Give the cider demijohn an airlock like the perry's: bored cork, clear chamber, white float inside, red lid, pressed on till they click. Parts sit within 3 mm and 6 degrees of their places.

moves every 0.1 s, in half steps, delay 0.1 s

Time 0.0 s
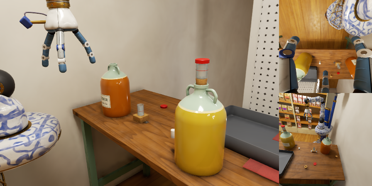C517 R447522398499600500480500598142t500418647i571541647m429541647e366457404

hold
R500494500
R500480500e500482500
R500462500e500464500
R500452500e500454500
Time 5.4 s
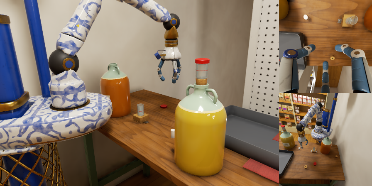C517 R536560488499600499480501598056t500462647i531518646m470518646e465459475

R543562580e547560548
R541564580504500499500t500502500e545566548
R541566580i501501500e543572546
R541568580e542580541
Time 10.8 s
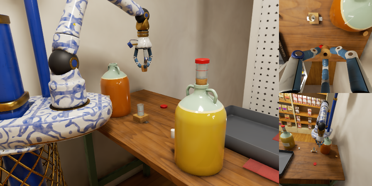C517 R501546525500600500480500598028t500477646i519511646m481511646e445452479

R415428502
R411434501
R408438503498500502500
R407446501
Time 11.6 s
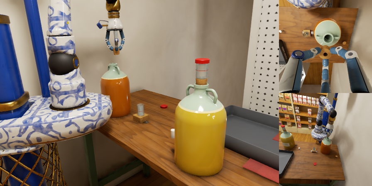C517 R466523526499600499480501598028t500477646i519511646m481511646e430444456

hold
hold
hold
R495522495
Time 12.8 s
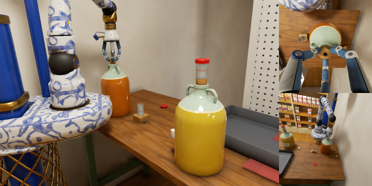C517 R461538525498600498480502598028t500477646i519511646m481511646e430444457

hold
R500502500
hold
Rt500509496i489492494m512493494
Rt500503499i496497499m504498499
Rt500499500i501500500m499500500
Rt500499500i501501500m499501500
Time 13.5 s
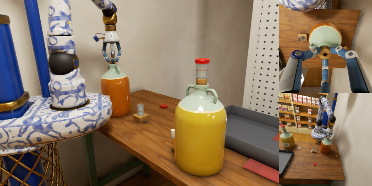C517 R461538525498600498480501598029t500477646i519511646m481511646e430444458

Rt500498500i501501500m499501500
Rt500498500i502501500m498501500
Rt500495500i505503500m495503500
Rt500496500
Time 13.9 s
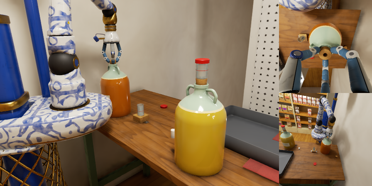C517 R461539525498600498480501598034t500474646i521512646m479512647e430444458

hold
hold
R500498500
R500488500
R500478498
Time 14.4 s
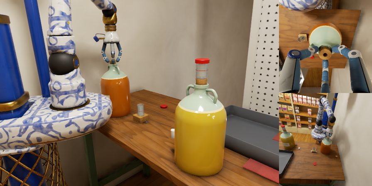C517 R461539525498600498480501598043t500471646i525515646m475514647e430444458

R498480498502500498500
R498486498503500496500
R498494498503500496500
hold
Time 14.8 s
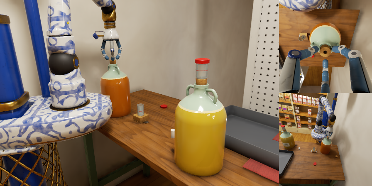C517 R461535524499600499480500598043t500471646i526515646m474515647e430444455

hold
Rt500502500i498499500m503499500
Rt500504500i496498500m504498500
Rm504498500
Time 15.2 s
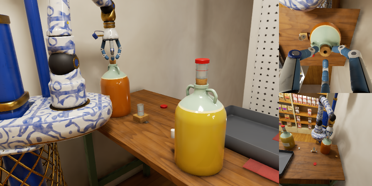C517 R461535524500600500480500598041t500472646i525514646m476514647e429444454

Rt500504500i496498500m504497500
Rt500504500i496498500m504498500
Rt500504500i496498500m503498500
Rt500503499i495497498m505497498
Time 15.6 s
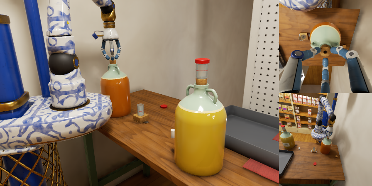C517 R461535524500600500480500598030t500477646i520512646m480511647e429444454

Rt500510496i486492493m514492493
Rt500501500i498498499m503498499
R500504500t500505498i493496497m507496497
R500510500t500496503i507504504m493504504
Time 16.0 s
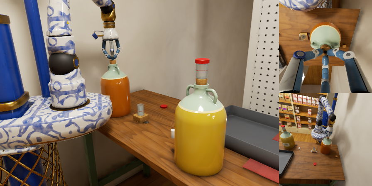C517 R461535524500600500480500598014t500482645i512507643m489507643e429444454

R500514500m493504503
R500514500t500496502m493504503
R500518500t500496502i507504503m493504503
R500522500t500495502i508504504m492505504
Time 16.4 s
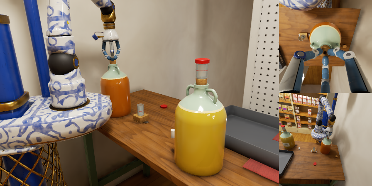C517 R461536524500600500480500598015t500483645i513507644m487507644e430444455

R500524500t500494502i509505504m491505504
R500526500t500493503i510506505m490506505
Ri511506505m489506505
R500526500t500492504i512507506m487507506
Ri514508506m486508506
Rt500491504i515508507m485509506
R500522500t500486504i519510507m481511506
R500500500t500479504i526514506m474515506
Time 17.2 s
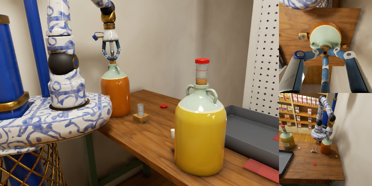C517 R461536524501600501480499598015t500483645i513508643m487508644e430444455

R505476495t500472502i534519505m466519504
R529470474t500488499i525514501
R555476448t500499498i502502498m497501498
R572508433t500505499i492496498m508495498
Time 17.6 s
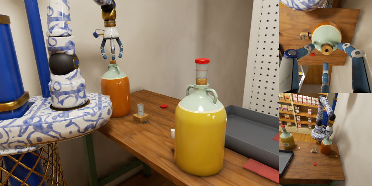C517 R464533522500600500480500598077t500457648i541524649m458524649e429444452

R574536433i491495499m511494499
R567562438t500502500
R560576445
R555586452
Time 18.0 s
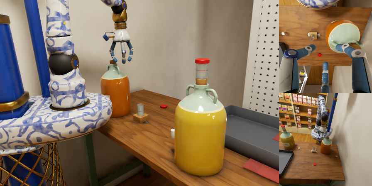C517 R478539508499600501480499598062t500462647i534520647m466519647e431444450

R549592460
R548598466e532514572
R546600469e539522584
R540600476
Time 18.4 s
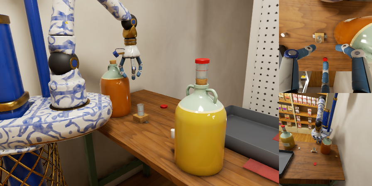C517 R489558499499600500480499598060t500462647i533519647m467519647e437446462

R534596481
R522582490
R509560495
R500534498
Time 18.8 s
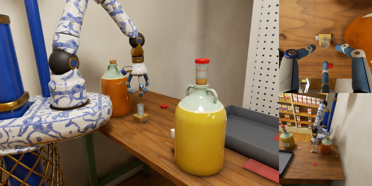C517 R496578495500600500480500598060t500462647i533519647m467519647e448452477

R500512500500500500500
hold
hold
R498520500t500504500i497498500m503498500
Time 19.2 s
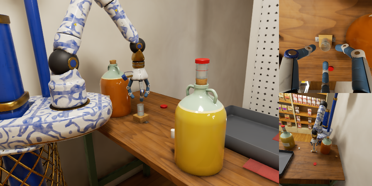C517 R496582495500600500480500598060t500462647i533519647m467519647e450454479

R498538500t500506500i495497500m505497500
R498544500t500506500i495497500
R498540500t500506500i495497500m505497500
R498536500t500506500i495497500m505497500
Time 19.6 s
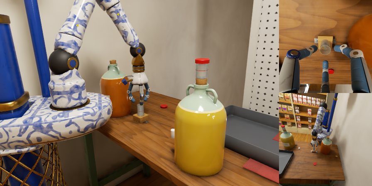C517 R496588495500600500480500598050t500468647i529517647m471517647e454457482

R500530500t500506500i495497500m505497500
R500518500t500506500i495497500m505497500
Rt500506500i495497500m505497500
Rt500506500i495497500m505497500
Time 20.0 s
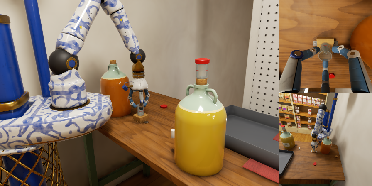C517 R496594495500600500480500598037t500475647i524514647m477513647e459460484

Rt500500499i494497499m501500499
Rt500505498i494496497m506496497
Rt500511495i487492493m514492493
Rt500514494i485492492m517491492
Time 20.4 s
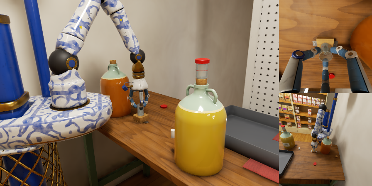C517 R496594495500600500480500598032t500477647i521512647m478513647e459460484

Rt500513495i486492493
R500496500t500514494i483490491m519490491
R500482500t500519491i477486486m525486486
R500466498t500520490i476486485m526485485
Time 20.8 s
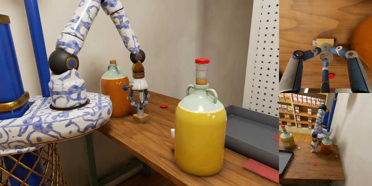C517 R496594495500600500480500598030t500478646i520512646m479512646e459460484

R500456498
R500452500e464478484
R495440503t500521489i474485484m528484483e453474476
R489424506t500524487i471484481m531483480e448468461
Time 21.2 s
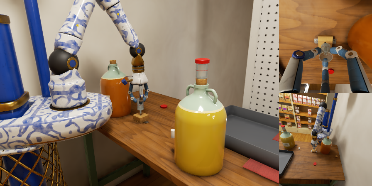C517 R496586495500600500480500598029t500479646i519511646m479512646e452456481

R482408509t500526486i468482478m534481477e442464446
R477400514t500527484i467481476m535480475
R470400519t500527485
R468400521
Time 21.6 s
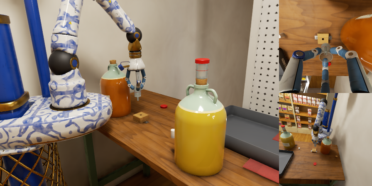C517 R493567497500600501480500598028t500479646i519511646m479512646e440448469

R468400523
R467402525
R467404529
R466404531
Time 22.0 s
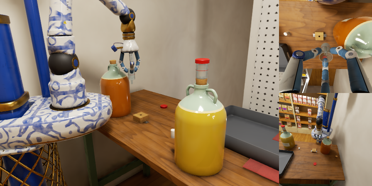C517 R486546502500600500480500598028t500480646i519512646m479512646e433444454

R464404532
R461408536
R456414543
R449420548500500502500
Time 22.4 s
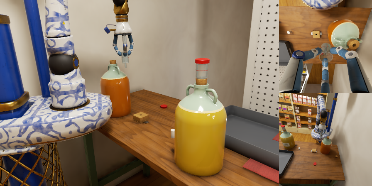C517 R478526509500600500480500598028t500480646i519512646m479512646e430444446

R443434551
R438446553
R445466548
R458482535
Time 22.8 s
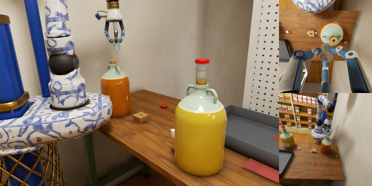C517 R467512519500600500480500598028t500480646i519512646m479512646e429444447

R477494518
Rt500521490i473484483m530485482
Rt500519491i476486485m527486484
R500500500
